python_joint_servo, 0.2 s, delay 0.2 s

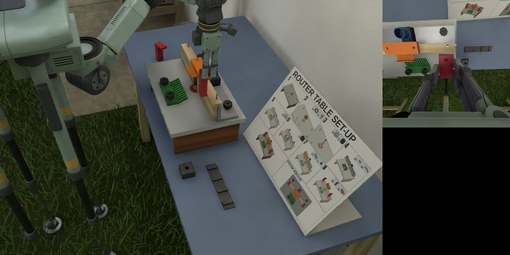R joints -37 119 63 103 55 106 -75, 589 -167 333, 0 1 -100, -5 -100 -1, 30. Torso joints 613. Base. Camera 249 -1058 1030, 22 67 -71, 95 -30 1
arm.servo_j([-0.643, 2.076, 1.105, 1.794, 0.954, 1.857, -1.313])
arm.gripper.move(0.030)
torso.move(0.613)
base.move(0.000, 0.000, 0.000)

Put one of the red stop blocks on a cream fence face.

arm.servo_j([-0.647, 1.996, 1.159, 1.932, 1.019, 1.767, -1.427])
arm.gripper.move(0.020)
